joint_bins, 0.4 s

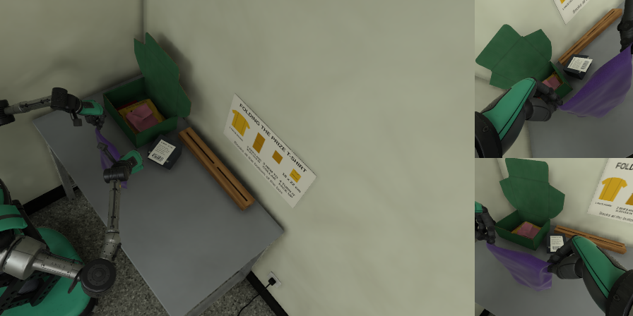R joints 78 60 -77 116 67 -48 69, 505 -86 255, -3 53 -85, 100 6 0, 0, tips 14 40 125, 21 50 126, 5 49 125, -13 47 122, -28 49 109. L joints 48 28 -35 115 31 -101 38, 503 110 258, 0 1 -100, -99 11 0, 0, tips 14 -53 119, 27 -51 125, 3 -57 126, -12 -49 122, -27 -50 109. Torso joints 313. Base. Camera 131 -797 1534, 48 30 -82, 74 -65 19

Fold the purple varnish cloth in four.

128 127 128 127 127 128 127 0 128 128 128 128 128 128 128 128 128 128 128 128 128 128 128 129 128 128 126 128 129 128 0 128 128 128 128 128 128 128 128 128 128 128 128 128 128 128 128 128 128 128
